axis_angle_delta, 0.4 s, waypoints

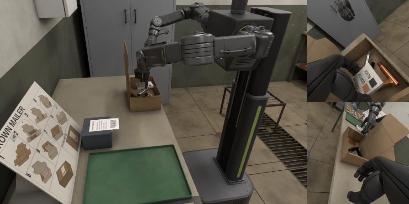R 364 -380 960, 0 1 -100, 50 86 1, 32, tips 12 17 104, 18 62 105, 4 61 105, -11 62 102, -24 63 92. L 467 -18 934, 0 1 -100, -9 100 1, 50, tips 13 -7 105, 20 -69 105, 5 -69 105, -9 -35 48, -18 -34 43. Base. Camera 607 941 1398, -16 -85 -51, -98 18 2

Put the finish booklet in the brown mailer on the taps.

right position: 0.0 0.0 0.0; rotation: 0.36 -0.93 -0.05 0.1; gripper: 3.1; thumb: 0.0 0.1 0.0; index: -0.1 -0.1 -0.1; middle: 0.0 0.0 0.0; little: 0.0 0.0 0.0
left position: 0.8 -8.6 -2.8; rotation: -0.80 -0.58 0.15 0.5; gripper: 3.5; thumb: 0.1 -1.9 -0.2; index: -0.1 1.0 -0.1; middle: 0.0 1.0 -0.2; ring: 0.0 0.0 0.1; little: 0.0 0.0 0.0
base: 0.0 0.0 0.0
